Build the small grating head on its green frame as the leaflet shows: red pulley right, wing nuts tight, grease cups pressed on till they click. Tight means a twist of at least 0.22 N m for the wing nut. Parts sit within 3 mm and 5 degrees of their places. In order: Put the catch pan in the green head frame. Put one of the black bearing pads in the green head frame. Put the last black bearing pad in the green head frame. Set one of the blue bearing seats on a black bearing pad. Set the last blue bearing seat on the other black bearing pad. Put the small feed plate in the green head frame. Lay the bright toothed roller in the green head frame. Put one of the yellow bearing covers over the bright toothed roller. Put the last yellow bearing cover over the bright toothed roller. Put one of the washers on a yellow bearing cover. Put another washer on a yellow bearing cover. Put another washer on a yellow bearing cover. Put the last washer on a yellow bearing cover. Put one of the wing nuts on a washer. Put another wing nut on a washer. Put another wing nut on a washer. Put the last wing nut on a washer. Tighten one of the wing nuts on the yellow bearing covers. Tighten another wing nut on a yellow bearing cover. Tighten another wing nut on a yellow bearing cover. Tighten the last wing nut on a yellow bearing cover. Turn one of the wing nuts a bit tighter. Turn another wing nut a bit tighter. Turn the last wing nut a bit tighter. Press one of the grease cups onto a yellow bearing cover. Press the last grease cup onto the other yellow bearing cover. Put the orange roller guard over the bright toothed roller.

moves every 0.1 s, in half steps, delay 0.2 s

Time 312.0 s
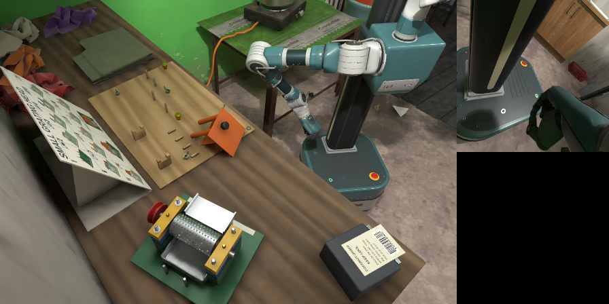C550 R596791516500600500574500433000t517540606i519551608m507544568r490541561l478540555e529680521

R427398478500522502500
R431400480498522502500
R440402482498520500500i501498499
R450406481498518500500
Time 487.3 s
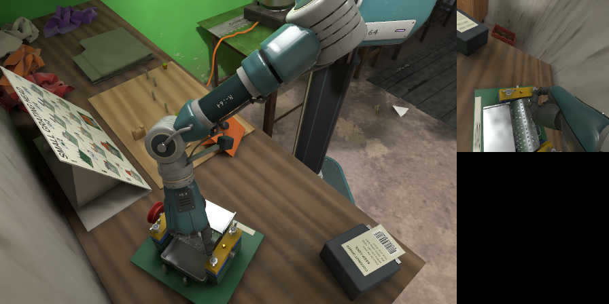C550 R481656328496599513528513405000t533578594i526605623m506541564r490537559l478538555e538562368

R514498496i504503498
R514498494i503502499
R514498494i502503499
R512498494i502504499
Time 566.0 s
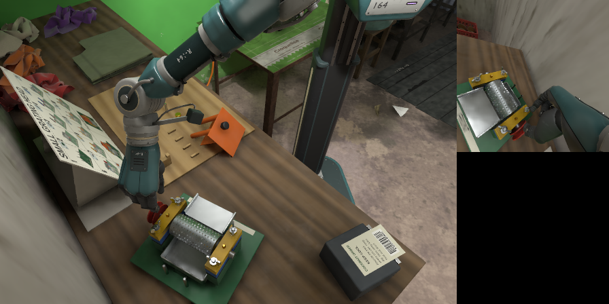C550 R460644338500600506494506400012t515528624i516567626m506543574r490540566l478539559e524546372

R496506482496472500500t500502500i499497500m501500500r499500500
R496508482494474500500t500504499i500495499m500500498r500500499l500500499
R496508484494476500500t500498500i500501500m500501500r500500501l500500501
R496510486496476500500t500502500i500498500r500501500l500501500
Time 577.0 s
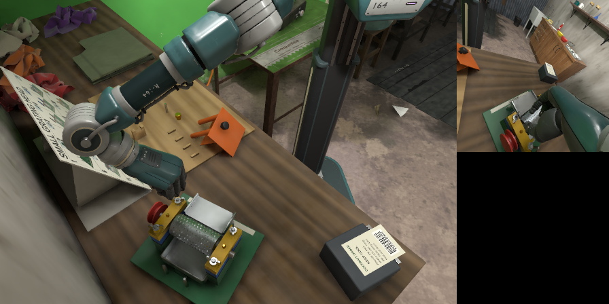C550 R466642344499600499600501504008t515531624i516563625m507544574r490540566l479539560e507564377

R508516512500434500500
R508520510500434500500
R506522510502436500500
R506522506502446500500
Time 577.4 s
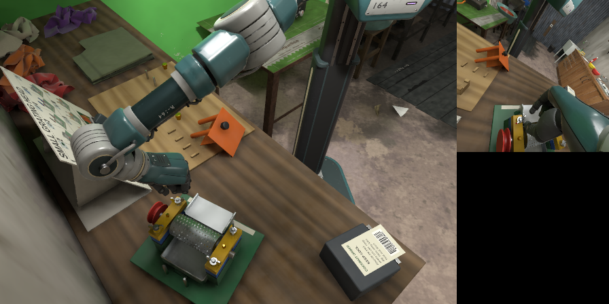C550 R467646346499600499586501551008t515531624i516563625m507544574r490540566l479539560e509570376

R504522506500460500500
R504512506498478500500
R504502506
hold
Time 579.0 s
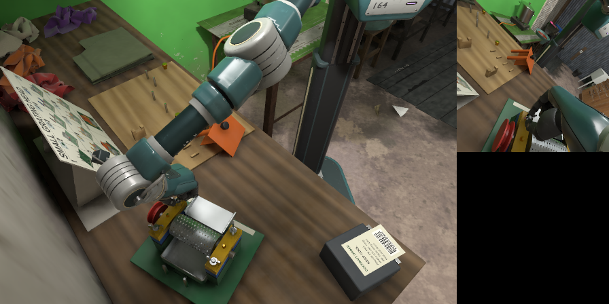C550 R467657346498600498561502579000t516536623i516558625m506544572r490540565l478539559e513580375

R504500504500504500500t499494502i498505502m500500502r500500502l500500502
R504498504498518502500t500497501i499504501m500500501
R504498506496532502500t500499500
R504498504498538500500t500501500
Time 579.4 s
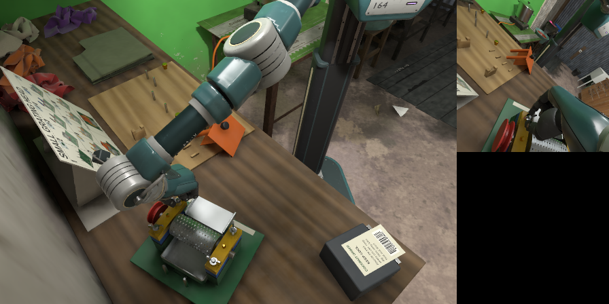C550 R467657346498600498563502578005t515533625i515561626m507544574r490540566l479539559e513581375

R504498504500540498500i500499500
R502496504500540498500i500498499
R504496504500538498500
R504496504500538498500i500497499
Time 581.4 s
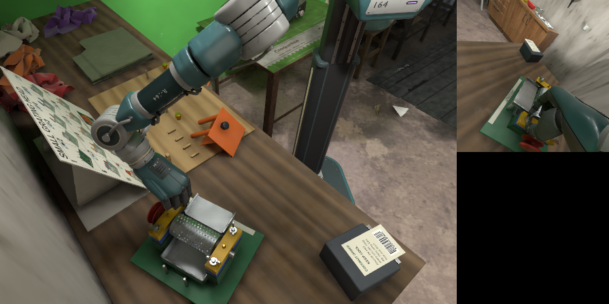C550 R468657347500600499585500447007t512531624i516561625m507544574r490540566l479539559e510565376

R500496500500520500500l501500497
R498496500498516500500m500500497r500500497
R498496500498514502500m500500497r500500497l501501498
R498496500500514502500
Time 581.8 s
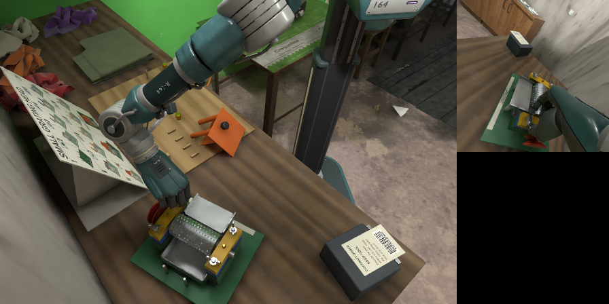C550 R468657347500600499573499432005t509532624i517560625m507544572r491540563l479539557e511562375

R498496500500514502500m500500497r500500497l500500498
R498496500498514502500m500500497r499500497l500500498
R498496500498514502500
R498496500500514502500m500500497r500501497l500501498
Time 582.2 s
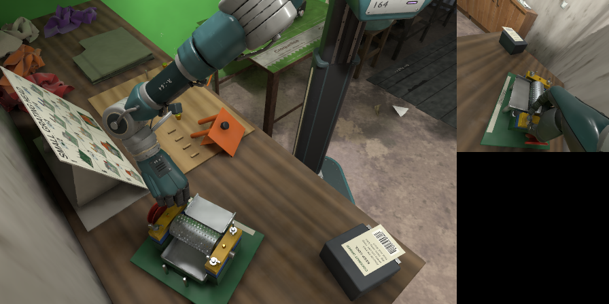C550 R468657347500600499566500425005t508532623i517560625m507544568r491540560l479540554e512560375

R498496500500514502500
R496496500498514502500t508510498m500500497l500501498
R496496500498514502500
R496496502500516502500m500501498r499501499l500501499
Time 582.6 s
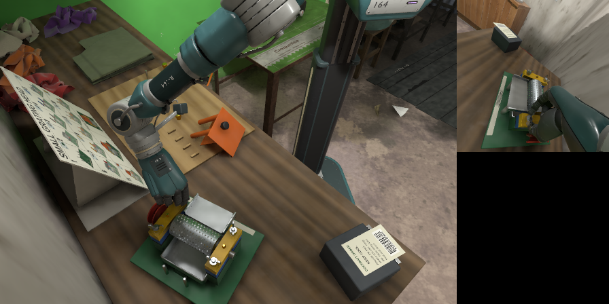C550 R468657347500600499559499419004t507533623i517559625m507544565r490541557l479541552e512558374

R496496500500516502500
R496496500500514502500
R496496500498514502500r500502499
R496496500498516502500
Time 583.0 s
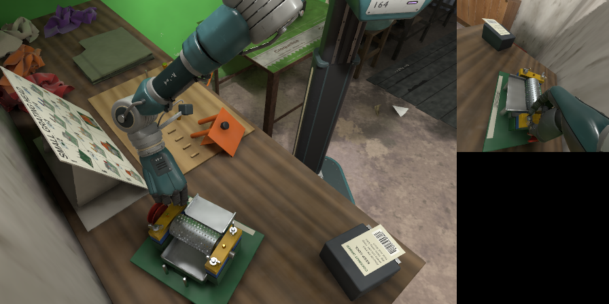C550 R468657347500600499551499414005t507533623i517560625m507545563r490542556l478542551e513557374

R496496502500516502500t509509499i499493498
R496496500500514502500t509508499
R496496500500514502500
R496496502498516504500i499494498r500500501
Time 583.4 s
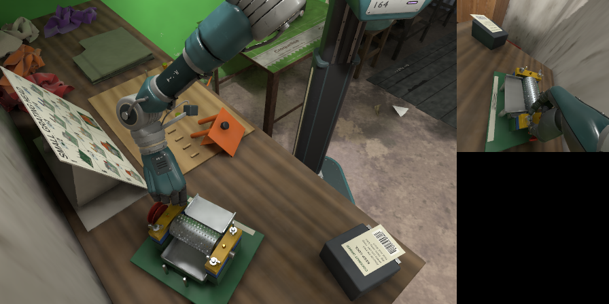C550 R468657347500600499542499409005t506533623i517560625m507545563r490543555l478542551e514555374

R496496502498516504500t510506500i499496499m500500502r500499502l500499501
R496496502500516502500t510505500i499497499m500499503r500499503l501499502
R494496502500516502500t510504500i499498499m500499504r500499503l501499503
R494496502500516502500t510504500m500499504r500499504l501499503
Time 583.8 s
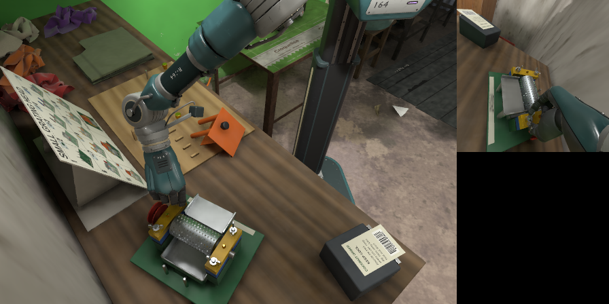C550 R468657347499600499533499406006t505532623i517560626m507545564r490543557l478541551e515554374

R494496502500516502500i498498499m500500504l500499503
R496496502500516502500t510503501i498499500m500500504r500499503l500499503
R496496502500516502500t510504500i498498499
R494496502498516502500
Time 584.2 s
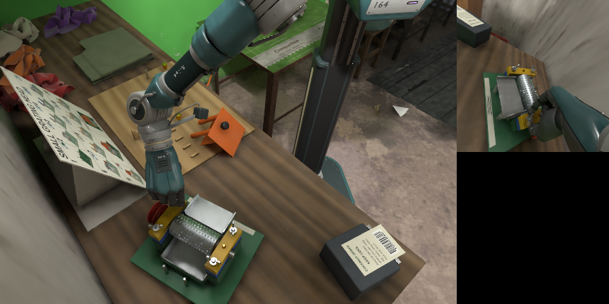C550 R468657347500600499524499403005t505532623i518560625m507544569r490541561l479540555e516552373

R494496502498518502500t511504500r500500501
R494496502500528502500i498499500
R494496502500536502500t511505500i498497499
R494496504500542504500t512507500i499495499m500500499r500500499l500500499
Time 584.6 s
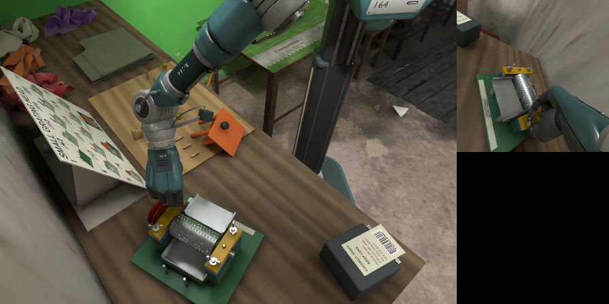C550 R468657347500600499513499401005t504532623i518560625m507544571r490541563l479540557e517551373

R492496504500544504500i498497499m500500498r500500498
R492496504500544502500t513505500i498498499
R492496506500540502500t514505501
R502498502500484500500i498499500m500500501r500500501
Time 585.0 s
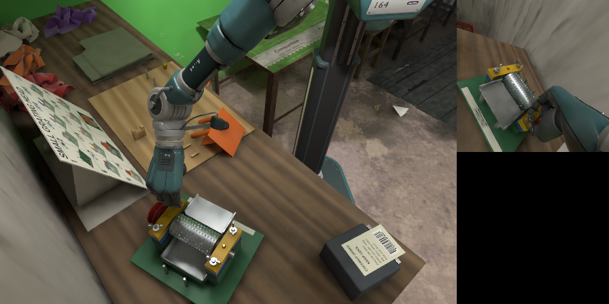C550 R469657346499600499485499401005t501531623i518558625m507544569r490541562l478540556e521548372

Rl501500501
R500498504
hold
hold
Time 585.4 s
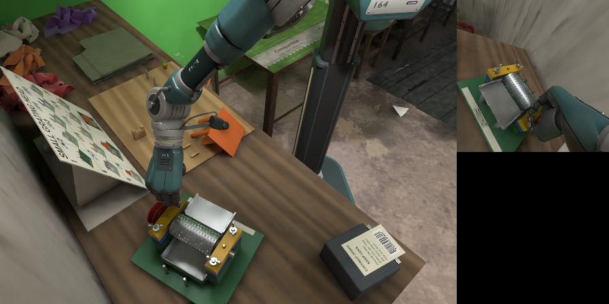C550 R468657346500600498489498401005t503531624i517558626m507544570r490541562l479539556e521548372

R494498504500472502500t513504500i499500499m500500501r500500501
R490494506502444502500t513503501i499502500m500500502r500500502l500500501
R492488504502444502500t511501501i498504500m500500504l500500502
R496480504500456502500t508500500r500500502
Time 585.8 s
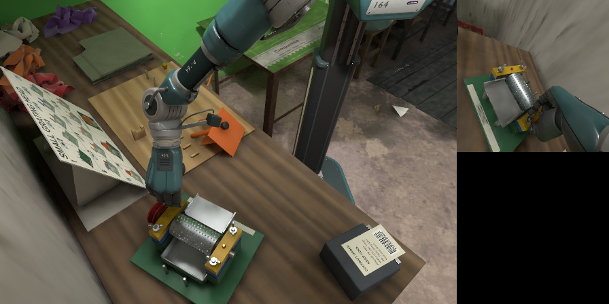C550 R468657346500600499504499400006t505531624i517559625m507544571r490541563l479539557e519549373

R498464502498464502500t507500500i499503500l500500502
R502450500500464502500t506500500i498501500r500499501
R510454498500452500500t503500500r500499501
R518466494500440500500t499500500
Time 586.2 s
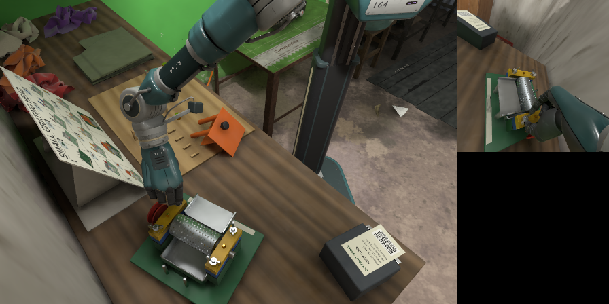C550 R467652347499600499535499406008t515531624i516563626m507544574r490541565l479539559e516551374

R522478491500434500500t499500500i500499500
R524484489500434500500
R524488489500434500500
R526488489500434500500
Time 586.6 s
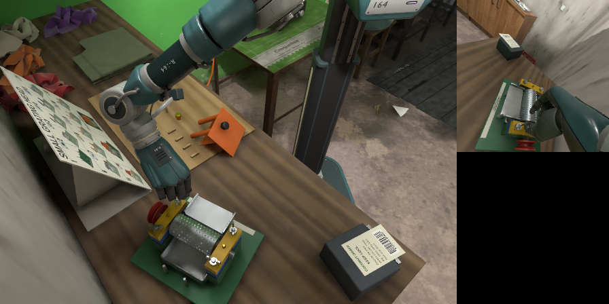C550 R471646345499600498572500431008t515531625i515563626m507544574r490540566l479539560e516551374

R526492489500434498500
R526494489500434498500
R524494491502434500500
R524494489500434500500
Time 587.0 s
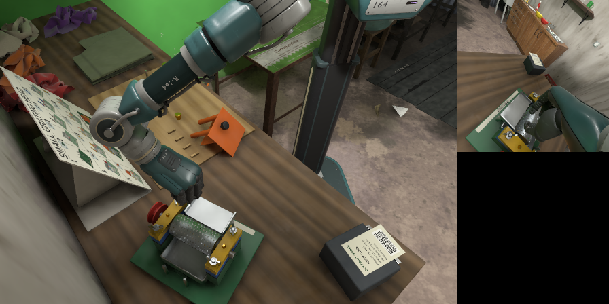C550 R476644342500600498596500474008t515531625i515563626m507544574r490540566l479539560e516556373

R524496489500434500500
R524498491500434500500
R524496491500434500500
R524496491500434500500
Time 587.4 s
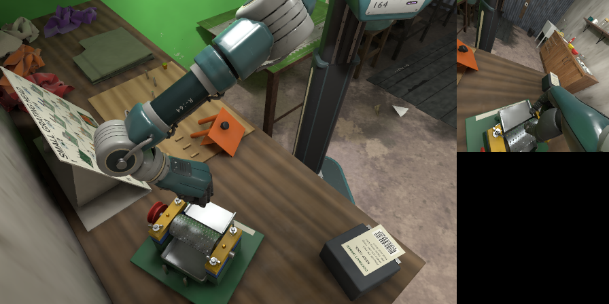C550 R480643339500600498597500523008t515531625i515563626m507544574r490540566l479539560e519562371

R524498491500434500500
R524498491500434500500
R524498491500434500500
R524498491500434500500
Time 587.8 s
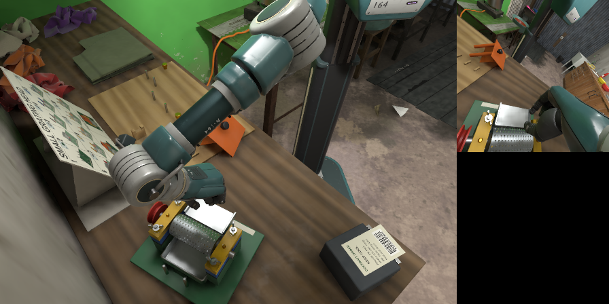C550 R485643336501600499574501567008t515531625i515563626m507544574r490540566l479539560e524567369

R524498491500434500500
R524500491500434502500
R526500491500434502500
R526500491500434500500e562496490
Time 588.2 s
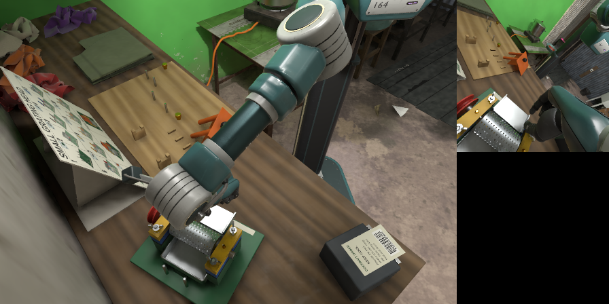C550 R489643334501600499533501594008t515531625i515563626m507544574r490540566l479539560e534569366

R526500489500434500500e566488496
R524502489500434502500
R526506489500432502500
R526510489500434500500
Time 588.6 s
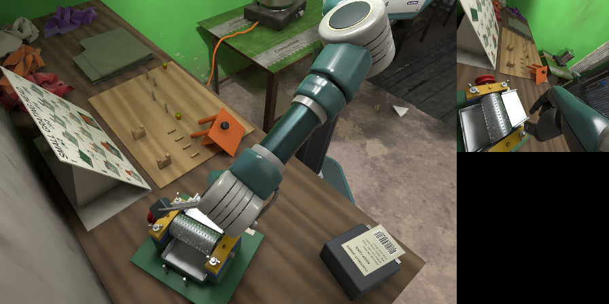C550 R494644331501600499484501599008t515531625i515563626m507544574r490540566l479539560e550567364

R524516491500434500500
R520522493500436502500
R514528498500446502500
R508528500500460500500
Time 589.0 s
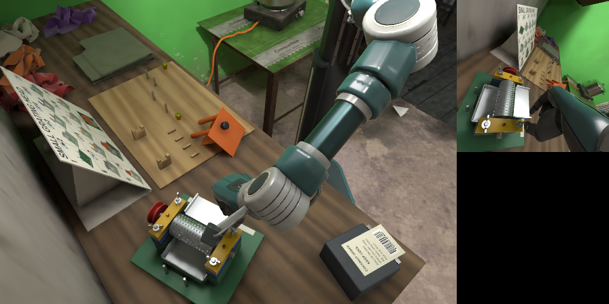C550 R499647328501600500439501579008t515531625i515563626m507544574r490540566l479539560e566566364

R502518502500478500500
Re460442495
hold
Re456440493
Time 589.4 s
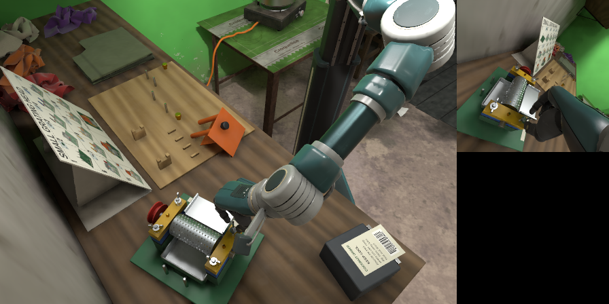C550 R500652328501600501421500561008t515531625i515563626m507544574r490540566l479539560e574567366

hold
hold
R504498500
hold
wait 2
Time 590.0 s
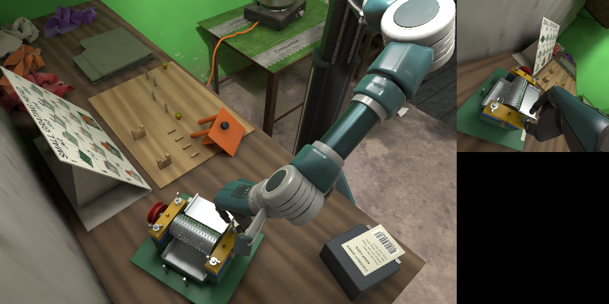C550 R500652327501600500421500561008t515531625i515563626m507544574r490540566l479539560e574567366

R502506504498494502500t500503499i501496499
R502514504496488502500t500507498i501492498m500500498r500500499l500500499
R502518504t500502499i501497499m499500500r499500500l500499500e494498498
R500516504t500504499i500496499m500500499r500500499l500500499e484496496
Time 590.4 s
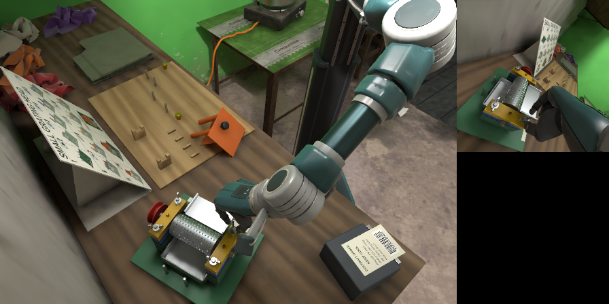C550 R500653327500600500419500559006t515532624i516561625m507544574r490540566l479539560e574567366

R500514502t500506498i501494498m500500497r500500497l501500497e482502494
R502512502e486502496
Rt501505499m500500497r500500497e490502498
Rt500494502i499508502m500499503r500500502l500500502
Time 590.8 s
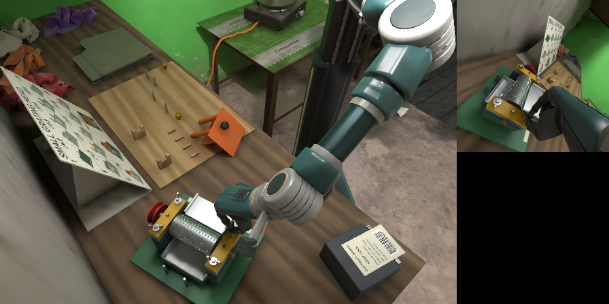C550 R500656328500600499418500557000t515538622i517554624m507544572r490540564l479539557e573566366

Rt500493503i498510503r500501503
Rt500492503i498510503
Rt500497501i499504501r500500502l500500502
Ri500499500l500500501
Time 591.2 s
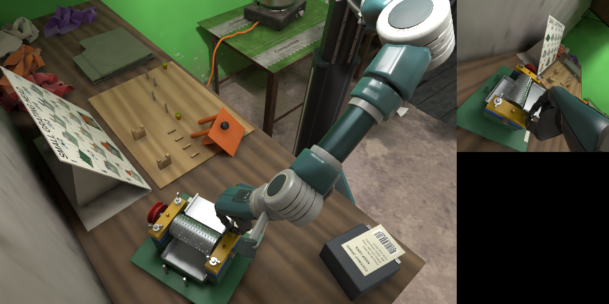C550 R500657327500600499418500557004t515534624i515561626m507543573r490540565l479539558e573566366

Rt500502499
R502498504i500498499
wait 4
R502498504500516500500e478502495
R502498504500532500500e456498489
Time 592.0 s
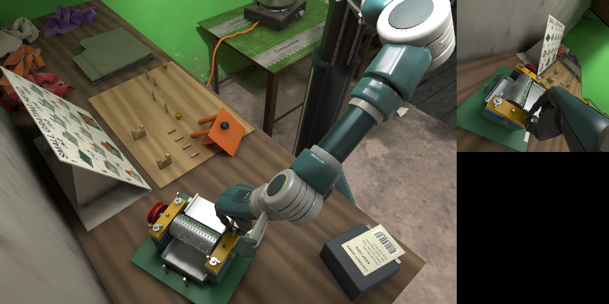C550 R500657328500600499418501557004t515533624i516560625m507543574r490540566l479539560e573566366

R500498502500538500500
R500500502500538500500
R502500502500540500500
R502498502498540498500e438498494
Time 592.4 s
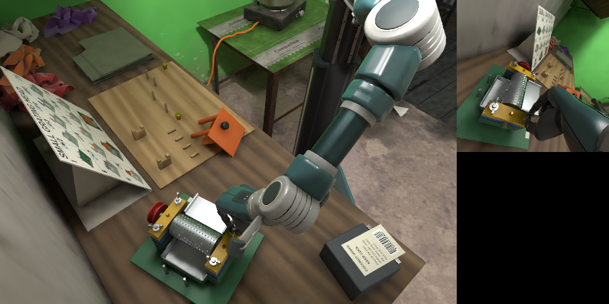C550 R500657328500600499430501572004t515533624i516560625m507543574r490540566l479539560e567566365

R502498502498538498500t500502499i500498499
R502496502500538498500t501507498i501493498m500500498r500501498l500500498
R504498502500540500500t502508498i501492498m500500497r500500497
R504498502500540500500t502505499i500496499m500500497l501500497e460532503
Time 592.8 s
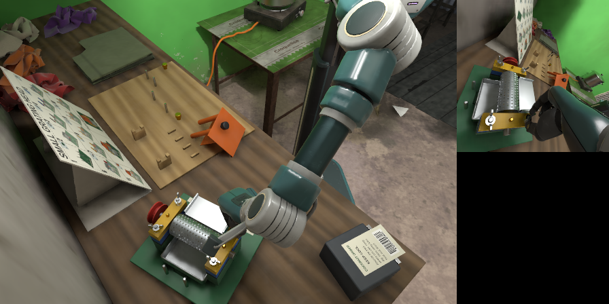C550 R500657327500600498454502589004t514533624i515561625m507543574r490540566l479539560e557567364

R504496502500538498500t502503500m500500497r500500497
R504498502500538498500m500500497r500500497l501500498
R502498502498540498500t502504499i501496499m500500497l500500498
R504498502498540500500i501495499r499501498l500501498
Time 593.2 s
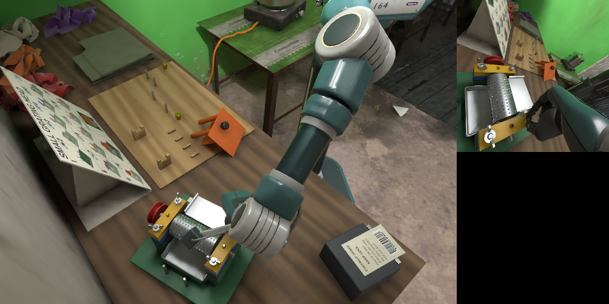C550 R500657327500600499481501598003t513534624i516560625m507543571r491540563l479539557e549572364

R504498502498538500500m500501498
R504498502498538498500l500501499e460526509
R502498504498540498500i500495499
R504498504498540500500t503502500i500496499m500500501e468524509
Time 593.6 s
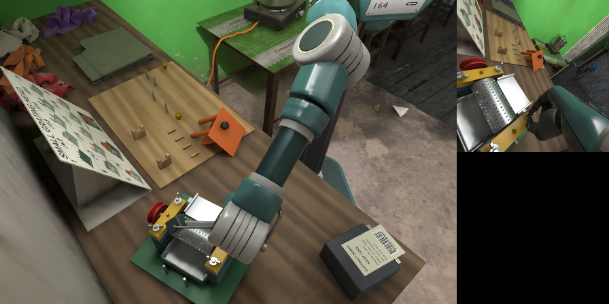C550 R500657327500600498510502599003t513535624i516561626m507544568r490541560l479540555e541574365

R504498502498540500500i500497499r500500501l500499501
R504498502498538500500t503501500m500499502r500500502l500499502
R504498502498540498500i499498499m500499502
R504498502498540498500m500500503r500500502l501500502
